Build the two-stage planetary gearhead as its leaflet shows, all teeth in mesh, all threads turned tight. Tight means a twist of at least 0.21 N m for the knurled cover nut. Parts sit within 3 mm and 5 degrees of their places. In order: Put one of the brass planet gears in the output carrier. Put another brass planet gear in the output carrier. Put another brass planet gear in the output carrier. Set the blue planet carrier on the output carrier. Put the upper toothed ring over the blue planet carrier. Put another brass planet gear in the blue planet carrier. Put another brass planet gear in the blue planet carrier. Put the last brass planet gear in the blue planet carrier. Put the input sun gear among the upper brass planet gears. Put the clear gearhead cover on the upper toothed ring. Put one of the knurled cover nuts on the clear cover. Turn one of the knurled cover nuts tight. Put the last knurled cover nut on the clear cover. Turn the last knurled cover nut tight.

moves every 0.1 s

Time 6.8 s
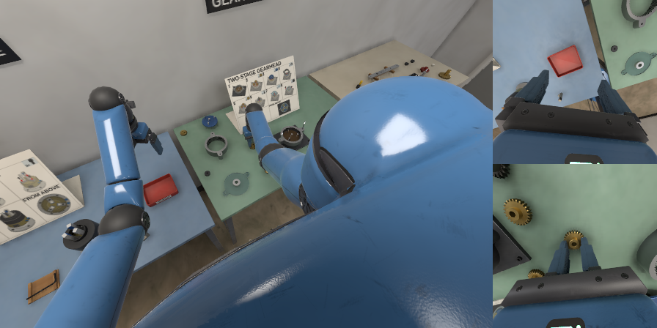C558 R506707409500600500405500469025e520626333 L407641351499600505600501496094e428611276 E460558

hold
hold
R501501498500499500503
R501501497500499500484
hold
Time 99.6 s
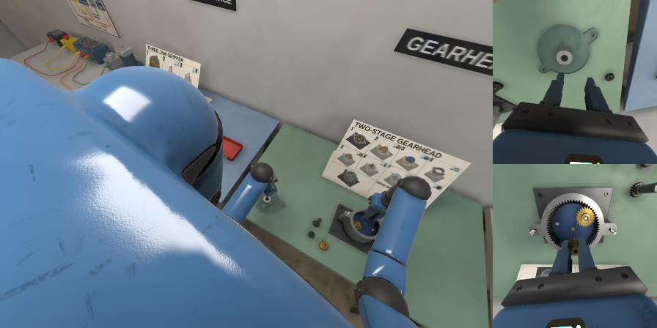C557 R616682307500600500407500537017e572630241 L521690340518595524453487587041e463648264 E552557

R499504498
R499505498
R499505499
R499504500
R500502501
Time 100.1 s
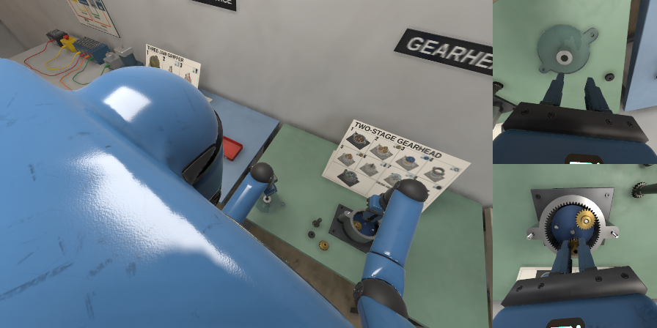C557 R616685307500600500407500537017e571631240 L521690341518595524453487587041e463648264 E552557

R501501501
R501501501500499500500
R501500501500498500500
R500500501500501500500
R500500501500504500500
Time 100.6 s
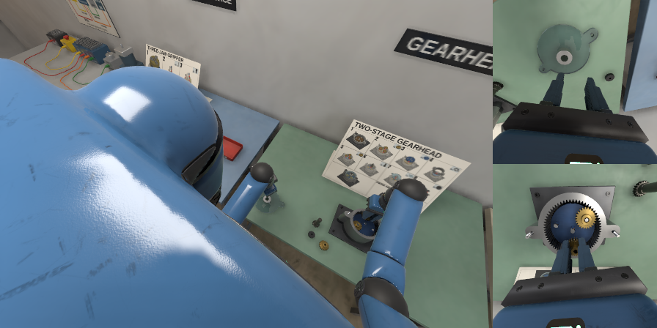C557 R616686307500600500407500538017e572630241 L521690340518595524453487587041e463648264 E552557

R500501500
R500502500500499499500
R500504500
R500505500
R500505499
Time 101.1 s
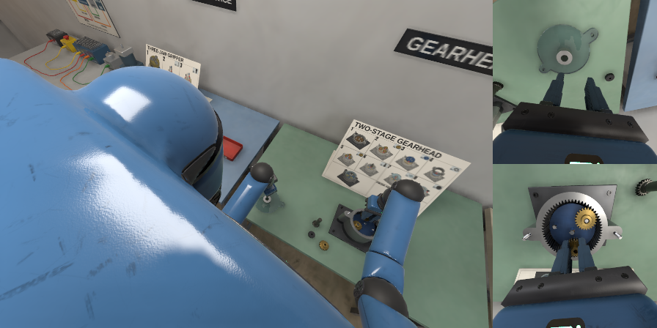C557 R616688307501600500407501538017e572630241 L521690341518595524453487587041e463648264 E552557

R500505500
R500505500
R500504500
R500503500
hold
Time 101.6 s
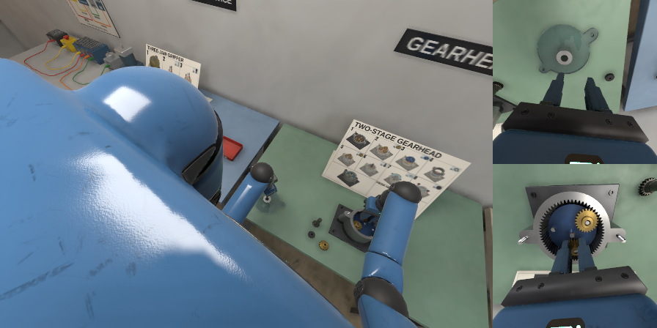C557 R616690307501600500407501538017e572630241 L521690341518595524453487587041e463648264 E552557

R500500500
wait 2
R500500499500500500510
R500500499500500500505
hold
R500500500
hold
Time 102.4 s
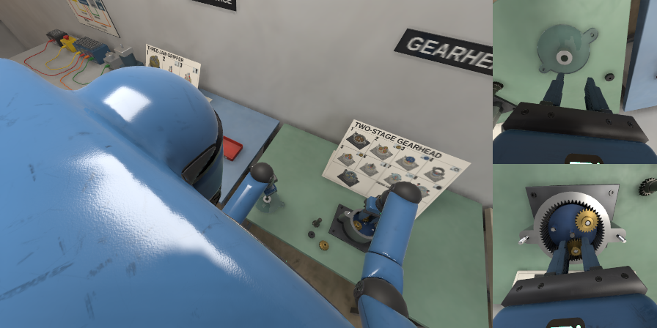C557 R616690307501600500407501538027e572631241 L521690340518595524453487587041e463648264 E552557

hold
hold
hold
R500493500 L509501491499502501500
R500485498502500500503 L520502480499505502500
R500483490507501496500 L530500471499510501500
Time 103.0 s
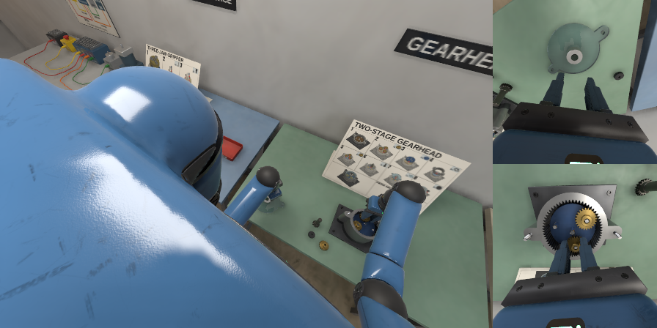C557 R617686306502600503408501538022e571631240 L527690335517596522458487590041e461648265 E552557

R501486480513502491511 L536499465498513499500
R500489469517502487500 L538497462498515497500
R499491461518503486520 L538496462499517496500
R498493452512504491500 L539496462499518497500
R496496444504504496505 L540497462499518498500
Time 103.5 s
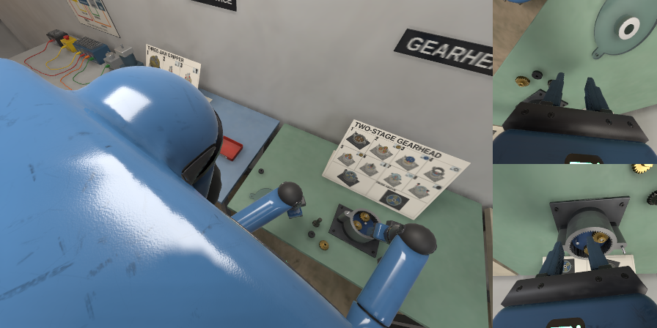C557 R616681289521594526410508544044e556647214 L546689317526595514484490598041e461649273 E552557

R496501441499505499500 L540498463500519499500
R496505440497505500500 L540500463500519499500
R496510442496505501500 L538503463500519503500
R496514446495505501500 L535506464500518508500
R497515459 L530511467499516514500
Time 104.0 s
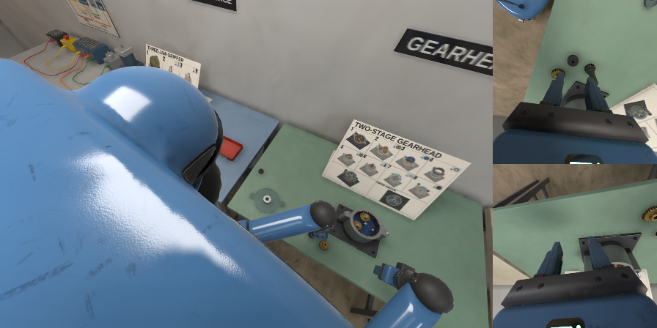C557 R614684258523595520415510551050e542650196 L566690296524597506519489598041e475650279 E552557

R498515474499502499500 L524516472497513518500
R499512487 L516518480497510516500
R500508495 L509517488498507511500
R500504499 L504513495498504506500
L502508498499502502500
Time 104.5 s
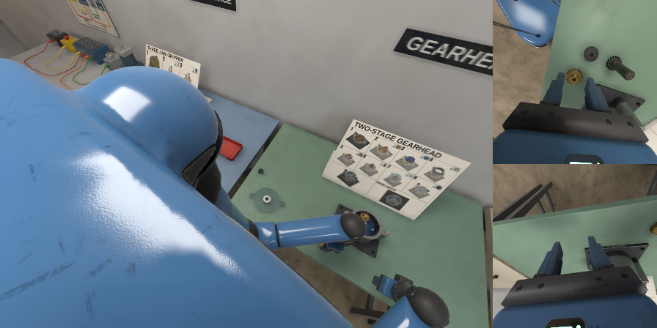C557 R613690250524595519416511553050e537650191 L574700286500600500537500593041e494648281 E552557

L500504499
hold
hold
R500500500
hold
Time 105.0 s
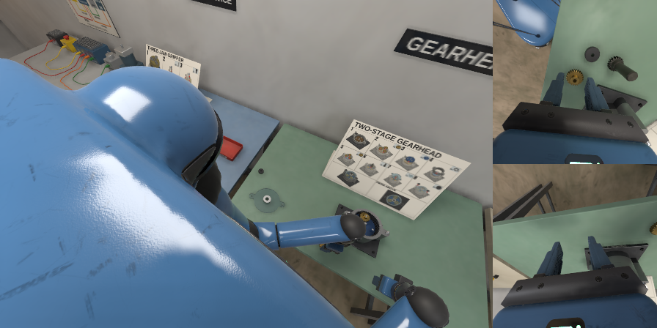C557 R613690250524595519416511553050e537650192 L574701286500600500537500593041e495648281 E552557

hold
hold
L501508500500497500486
L502515500500495500500
L501515500
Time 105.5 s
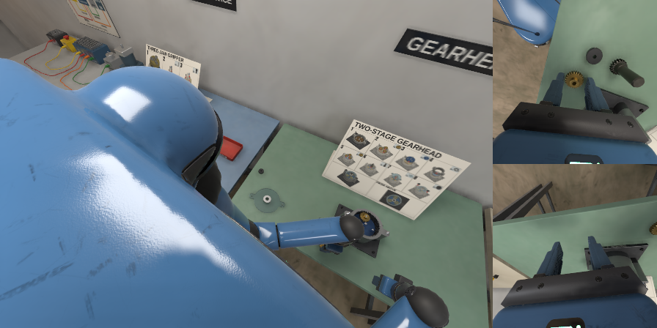C557 R613690250524595519416511553050e537650192 L575704286500600500533500594041e495648281 E552557

L501511500500499500500
L500506500
hold
hold
L499500500500500500482
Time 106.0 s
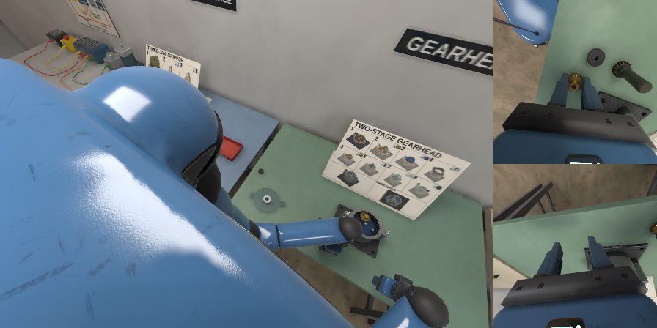C557 R613690250524595519416511553050e537650191 L575707286500600500532500595020e495648281 E552557

L500500500
hold
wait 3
L500496500
L501490500500500499500
L504479501500502496500
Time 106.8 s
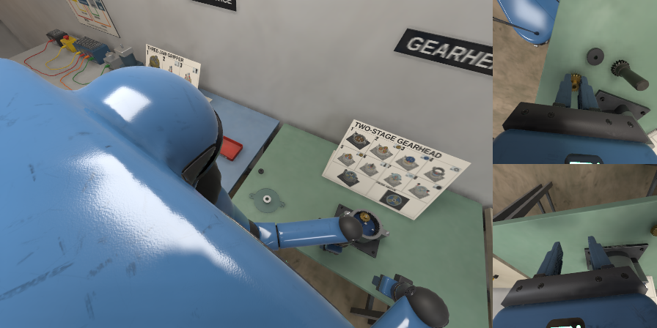C557 R613690250524595519416511553050e537650191 L575706286500600500532500595017e495648281 E552557

L509469502501505491500
L518462504502508484500
L527459506504511480500
L537462509505515484500
L545467511506517492500
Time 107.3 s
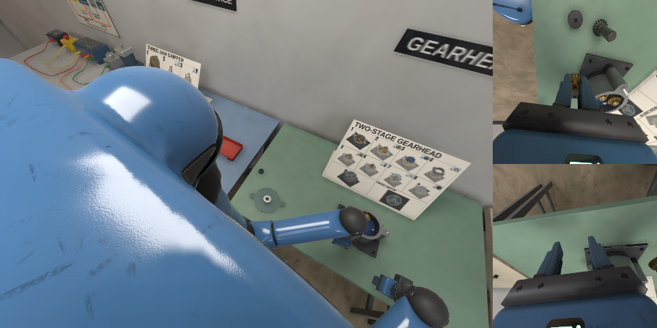C557 R613690250524595519416511553050e537650192 L588686289527596502547484587017e494648281 E552557

L551475513506518497500
L553484514506517501500
L545493512503515509500
L534499509501512517500
L525502507500509518500
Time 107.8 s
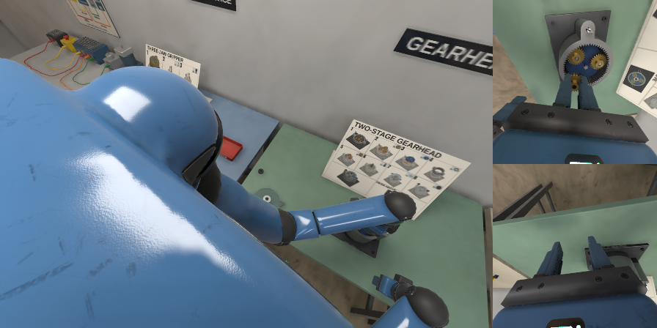C557 R613690250524595519416511553050e537650191 L612679295517599501573487568017e524635285 E552557

L518504505499507515500
L510504503499504510500
L505504501500502504500
L501503500500501501500
L500500500
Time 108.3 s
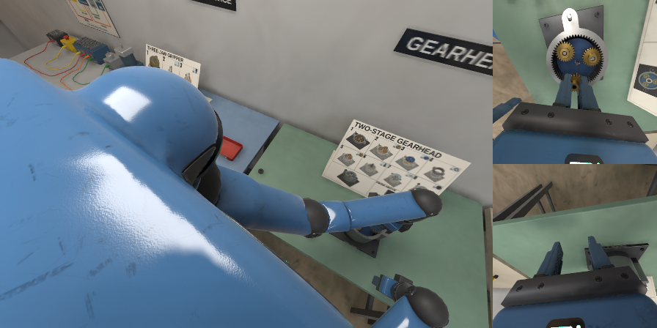C557 R613690250524595519416511553050e537650191 L618681297500600500579500562017e538623287 E552557

hold
hold
hold
hold
hold
L499500500
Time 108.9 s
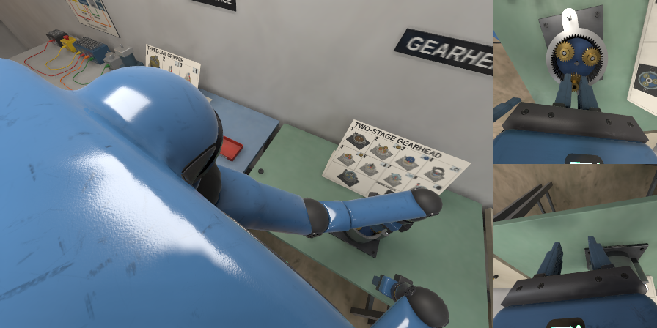C557 R613690250524595519416511553050e537650191 L618681297500600500579500562017e538623287 E552557

L499502501
L499504501
L499505501
L498505501
L499504501
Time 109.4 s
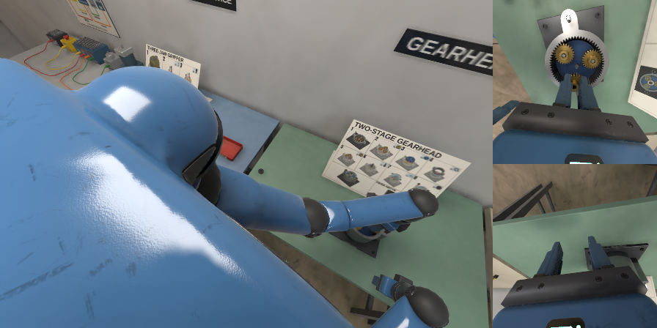C557 R613690250524595519416511553050e537650191 L617684297500600500579500562017e538624287 E552557

L500504500
L500503499
L501501499
L501500498500499500500
L501501498500498500500
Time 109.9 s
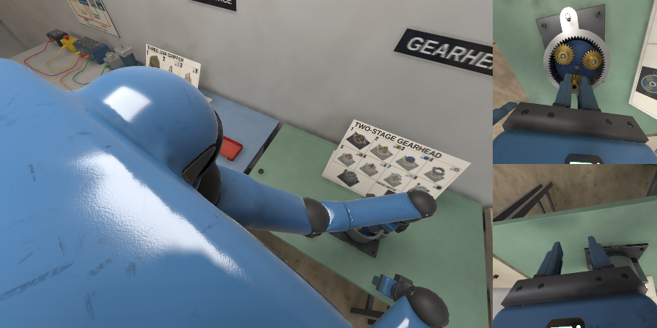C557 R613690250524595519416511553050e537650191 L618685297500600500578500562017e538623287 E552557

L501501499500499500500
L500500500500503500500
L500500500500504500500
L500502500500500500500
L500503500
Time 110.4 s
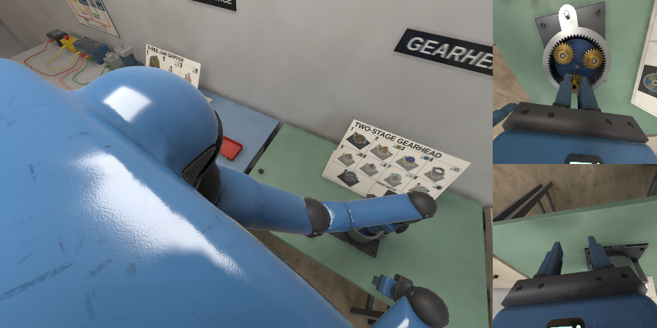C557 R613690250524595519416511553050e537650191 L618686297500600500579500561017e539623287 E552557

L500504500
L500505500
L500505500
L500505500
L500505500
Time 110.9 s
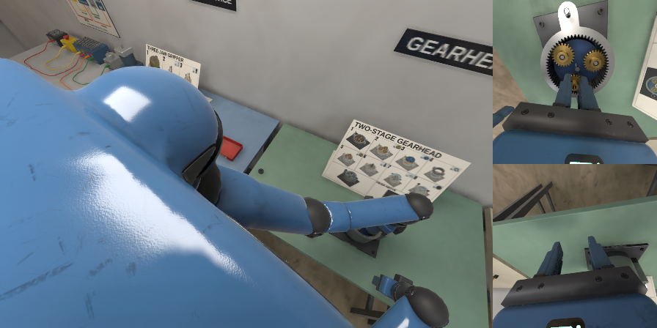C557 R613690250524595519416511553050e537650191 L618689297500600500579500561017e539623287 E552557

L500504500
L500502500
hold
hold
L500500500500500500510
L500500500500500500506
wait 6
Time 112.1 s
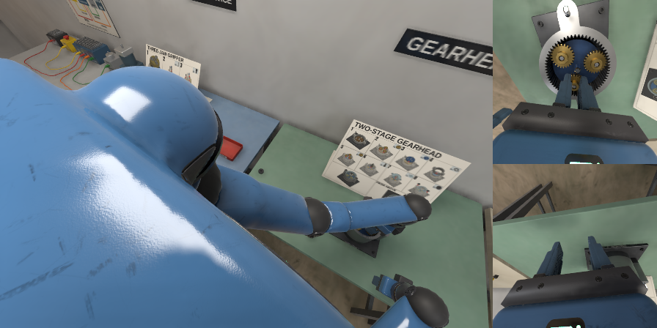C557 R613690250524595519416511553050e537650191 L618690297500600500579500561017e539622287 E552557

hold
hold
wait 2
L499492500
L499484500500499499500
L496481501501495493500
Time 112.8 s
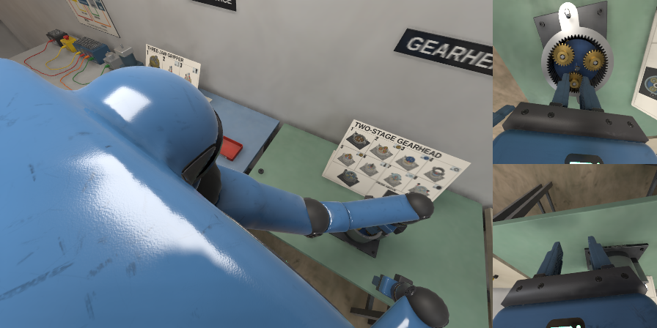C557 R613690250524595519416511553050e537650191 L618687297501600500579499562023e538623287 E552557

L491482503501491487506
L484484505501488483500
L479487506500486480513
L472490507499482482500
L465493509496478488506
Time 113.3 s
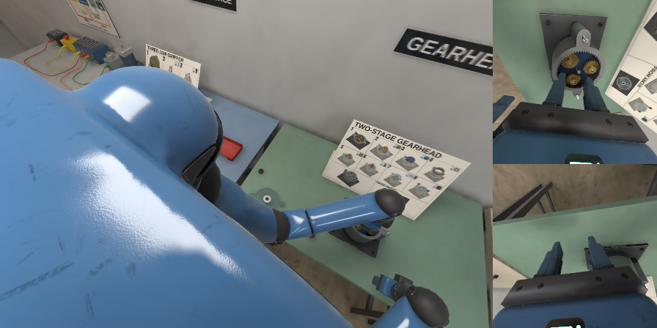C557 R613690250524595519416511553050e537650191 L609679300530595505557478579036e514641285 E552557

L461497510494476494500
L459502509493476498500
L458506509492475500500
L458508509492475501500
L460512508492477501500
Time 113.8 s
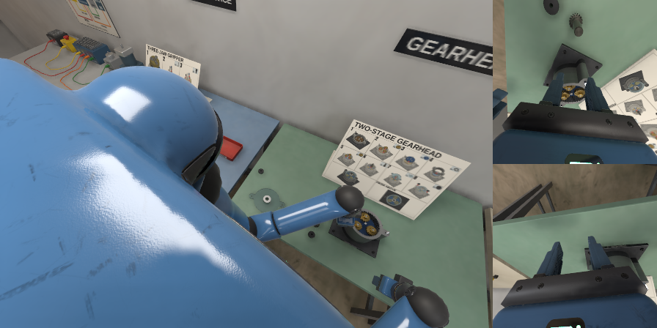C557 R613690250524595519416511553050e537650191 L586680305533594507514487598042e492648283 E552557

L463516507491480500503
L472517506492484499500
L483515504495490498500
L491511502498494498500
L496508501499497499500
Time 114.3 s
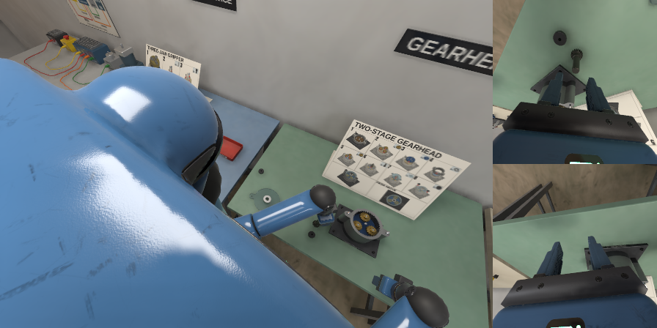C557 R613690250524595519416511553050e537650191 L573688307533594505488499599045e479650281 E552557

L499504500499499499500
hold
hold
L500500500
hold
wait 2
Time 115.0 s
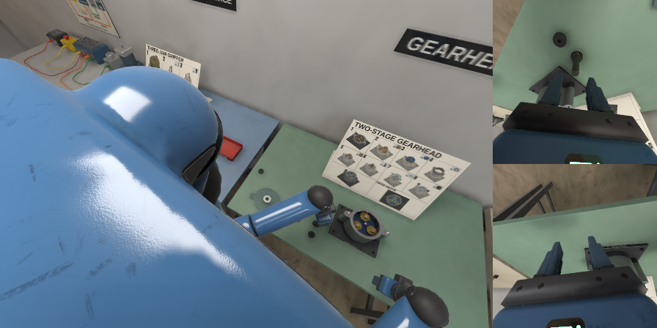C557 R613690250524595519416511553050e537650191 L573689308534594504487500599045e478650281 E552557

L501509499500500500483
L502519499
L501523500
L501522500
L500518500
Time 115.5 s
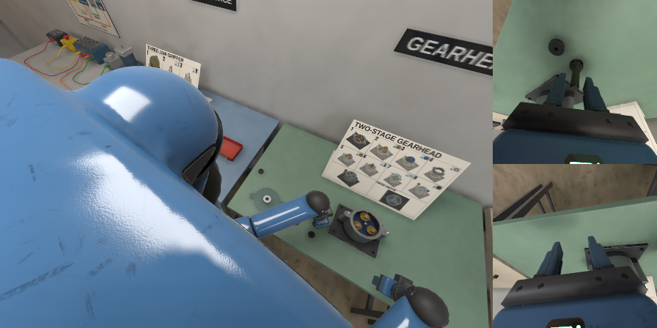C557 R613690250524595519416511553050e537650191 L574698307534594504487500599035e478650280 E552557

L500512500
L500506500
hold
hold
L500499500500499500472
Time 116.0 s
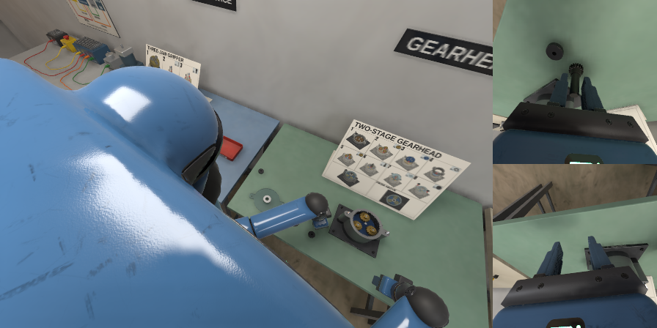C557 R613690250524595519416511553050e537650191 L574702308534594504487500599028e478650280 E552557

hold
hold
hold
hold
hold
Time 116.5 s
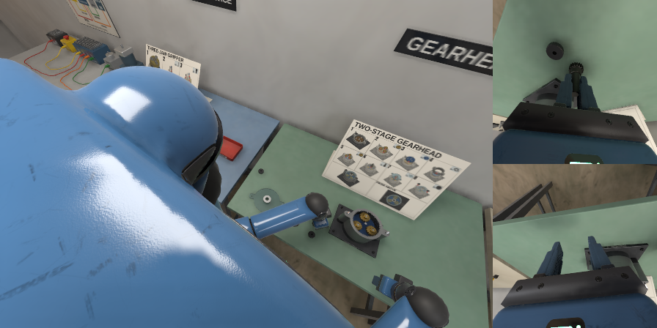C557 R613690250524595519416511553050e537650191 L574701308534594504486500599015e478650280 E552557

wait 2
L499496500
L501491500
L507483499501500502500
L514474498501500504500
L523465497501500505500
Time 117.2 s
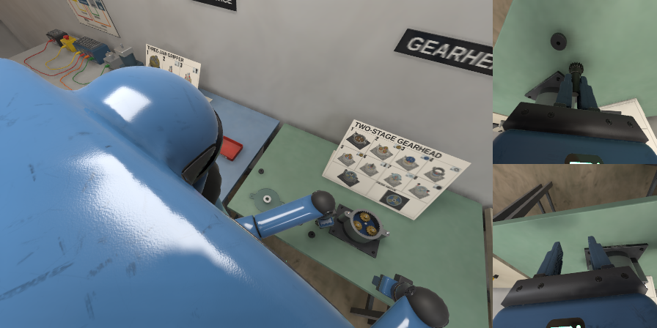C557 R613690250524595519416511553050e537650191 L577694307531595505486499599015e482650282 E552557

L530460496501500505500
L536458496
L539459495
L542461494500500499500
L545467493499500498500
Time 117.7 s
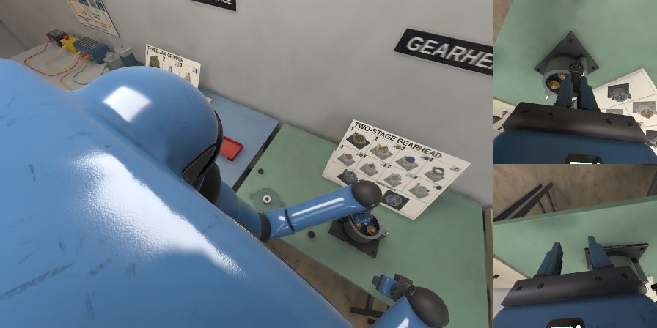C557 R613690250524595519416511553050e537650191 L596673304527596506486497599015e507644286 E552557

L546482494499500496500
L543498494499501494500
L528512496
L513518498499500497500
L504516499
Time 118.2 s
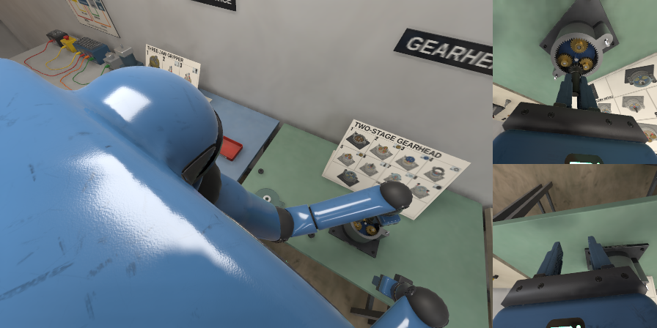C557 R613690250524595519416511553050e536650191 L615673302533594504487500599015e519638287 E552557

L500511500
L499505500
hold
hold
hold
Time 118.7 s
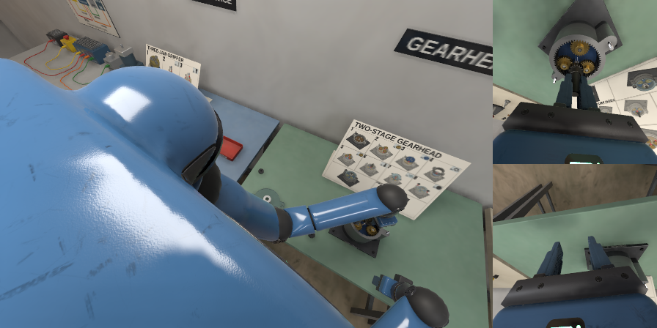C557 R613690250524595519416511553050e537650191 L615676302534594504487501599015e518639287 E552557

hold
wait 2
L500501500
L500503500
L500505500
L499505500
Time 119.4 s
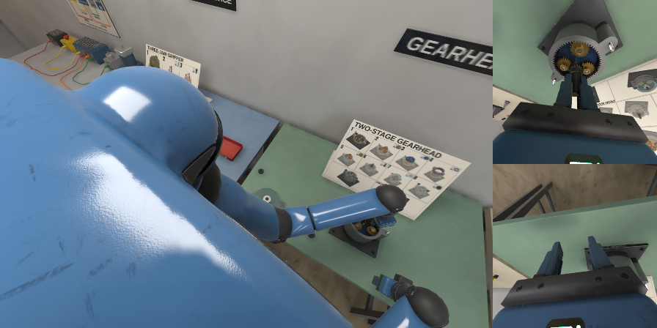C557 R613690250524595519416511553050e537650191 L615677302534594504487500599015e518639287 E552557

L499505500
L500504500501499500500
L500504500
L500505499
L500505499
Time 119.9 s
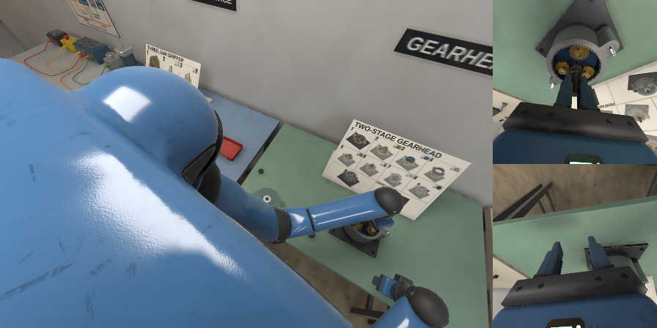C557 R613690250524595519416511553050e537650191 L615680302534594505486500599015e518639286 E552557

L499504500500497500500
L499503500500493500500
L499501500500496500500
L499500500500504500500
L499500500499509500500
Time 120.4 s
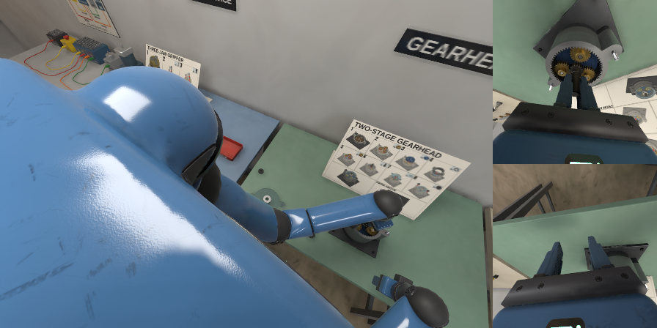C557 R613690250524595519416511553050e537650192 L615682302534594506483500599015e517639286 E552557

L499501500500510500500
L499501500500505500500
L499501500500496501500
L499501500500491501500
L499501500500491500500
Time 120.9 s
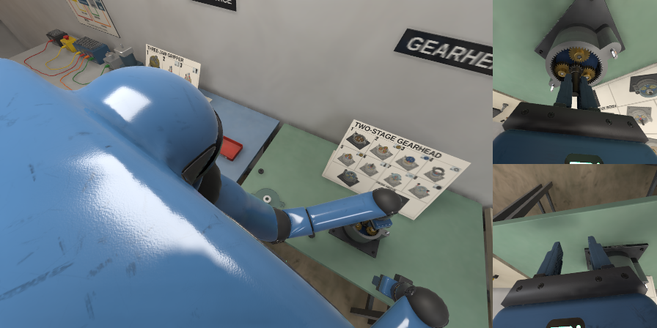C557 R613690250524595519416511553050e537650191 L615682302534594505485500599015e517639286 E552557

L499501500500497500500
L500501500500507500500
hold
L499502500500499500500
L499504500500496500500
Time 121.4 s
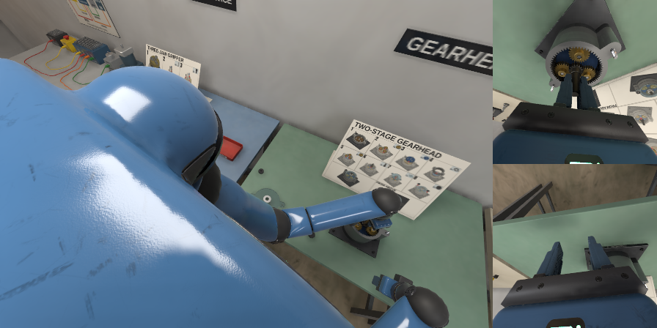C557 R613690250524595519416511553050e537650192 L615682302535594504488500599015e517639286 E552557

L499506500
L499509500500500501500
L500500500500500500500
hold
hold
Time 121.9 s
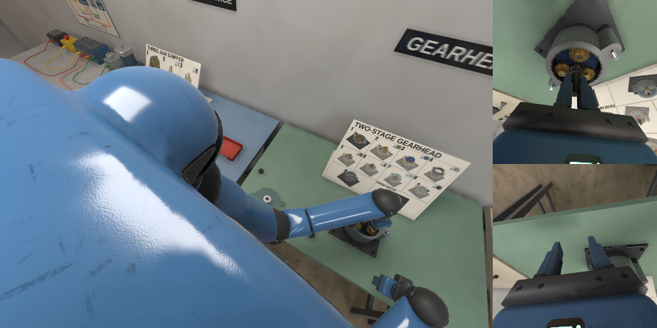C557 R613690250524595519416511553050e537650192 L615682302535593506485500599015e517639286 E552557

L500500500500499501500
hold
L500500500500500500500
L500500500500499500500
L499499500500495500500
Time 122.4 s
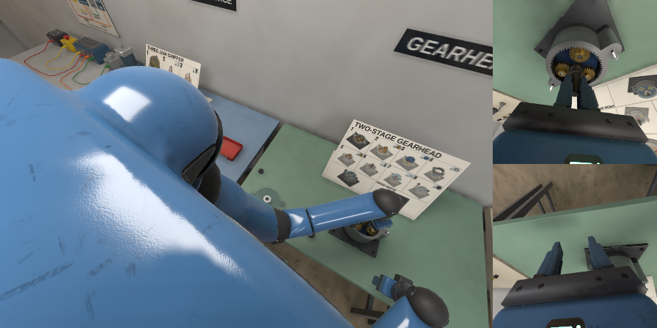C557 R613690250524595519416511553050e537650192 L615682302534594506484500599015e517639286 E552557

L499498500500491500500
L499499500500489501500
L499500500500491501500
L499500500500499500500
L499500500499506500500
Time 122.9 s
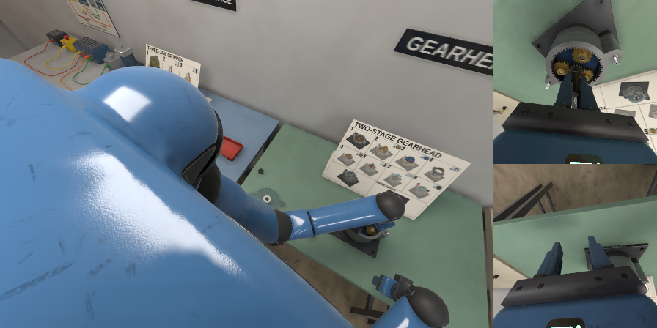C557 R613690250524595519416511553050e537650191 L615682302532594511470500595015e517639285 E552557

L499500500499509500500
L500501500500509500500
L500501500500502500500
L499501500500494500500
L499501500501491500500
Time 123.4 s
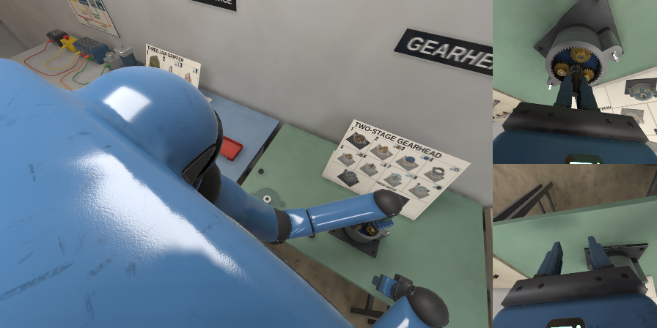C557 R613690250524595519416511553050e537650192 L615682302534594507477501597015e517639286 E552557

L499501500500492501500
L500501500500501501500
L500501500500509500500
L499502500500505500500
L499502500500497500500
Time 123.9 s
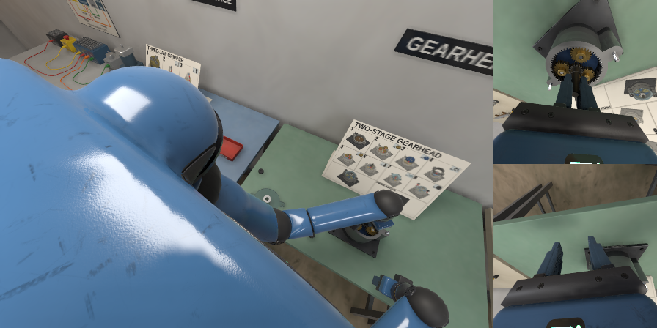C557 R613690250524595519416511553050e537650192 L615682302534594507478500597015e517639286 E552557

L499504500500499500500
L499507500500505500500
L499509500500508500500
L500500500500499500500
hold
